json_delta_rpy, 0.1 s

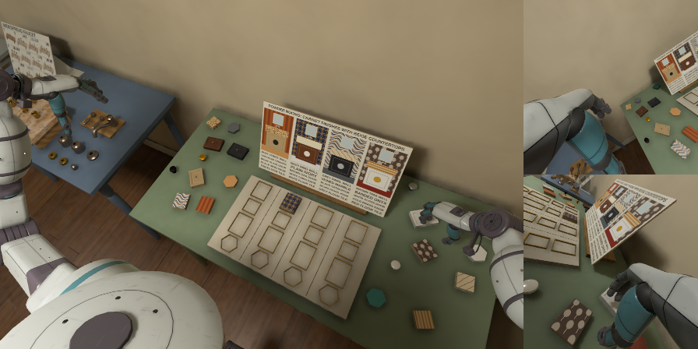R 740 -384 67, -1 0 -100, 55 84 0, 66, tips 22 15 153, 34 101 155, 9 101 154. L 438 673 484, 0 0 -100, -100 0 0, 119, tips 21 14 152, 34 -129 154, 9 -130 154. Base. Camera 160 -197 1143, 41 35 -84, 49 -86 -13

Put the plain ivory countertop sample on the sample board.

{"right": {"position": {"x": 6.4, "y": -12.2, "z": 0.3}, "rotation": {"roll": 0.0, "pitch": -0.1, "yaw": -4.2}, "grip": 0.56}}
